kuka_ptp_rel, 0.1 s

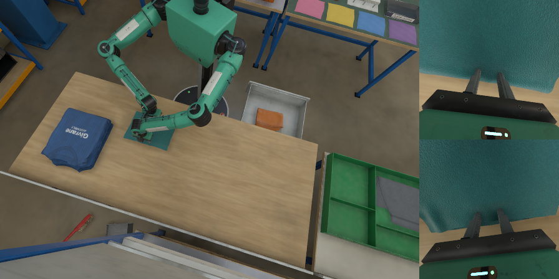R joints 71 19 -101 95 70 -75 60, 514 -12 819, 0 0 -100, 35 -94 0, 36. L joints 82 12 -114 68 92 -63 -102, 661 47 819, 0 0 -100, -36 93 0, 36. Torso joints 697. Base. Camera 881 600 2123, -34 -17 -93, -60 80 8

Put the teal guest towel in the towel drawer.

R: GRIP(30.5)
L: GRIP(30.3)
